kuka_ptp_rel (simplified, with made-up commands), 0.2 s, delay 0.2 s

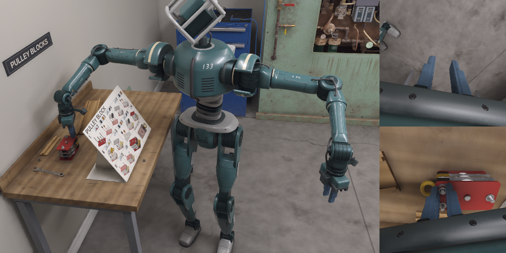R joints 74 91 -95 89 -89 69 53, 340 -572 89, 0 0 -100, 83 56 0, 12. L joints 92 96 -111 84 -88 72 -66, 309 622 100, 0 0 -100, 80 60 0, 26. Torso joints 493. Base. Camera 1339 565 1042, -75 -37 -56, -42 91 -4

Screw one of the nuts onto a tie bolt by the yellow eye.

R: PTP_REL {A1 -1.24, A2 0.01, A3 1.20, A4 0.09, A5 -0.10, A6 -0.06, A7 24.21}
R: GRIP(9.2)
